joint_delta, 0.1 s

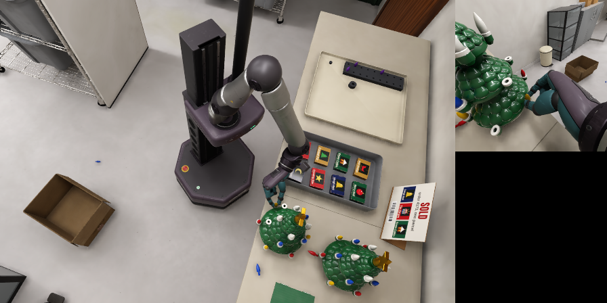R joints -3 25 18 124 102 -66 23, 482 -58 917, 66 -25 -70, -36 -93 0, 2, tips 15 35 124, 16 59 125, 6 45 62, -10 43 56, -22 42 51. Torso joints 615. Base. Camera 553 -398 1953, -31 28 -91, 58 81 5

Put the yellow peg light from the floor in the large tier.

R499502500499500499501503t500497500i499503500m500500500r500499500l500500500
